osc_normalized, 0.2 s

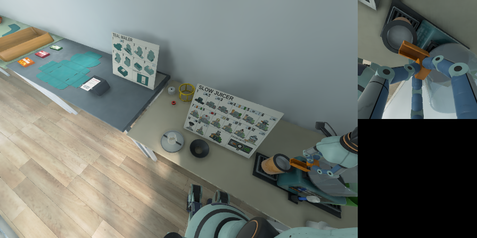R 261 -245 992, -4 -14 -99, -25 -96 15, 12, tips 0 -3 144, 16 8 145, -18 10 145. Base. Camera 42 226 1462, 52 12 -85, 23 -97 0

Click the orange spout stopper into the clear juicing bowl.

[-0.003, -0.035, -0.045, -0.044, -0.053, 0.000, 0.63, 0.000, 0.000, 0.000, 0.000, 0.000, 0.000, 0.000, 0.000, 0.000, 0.000, 0.000, 0.000]
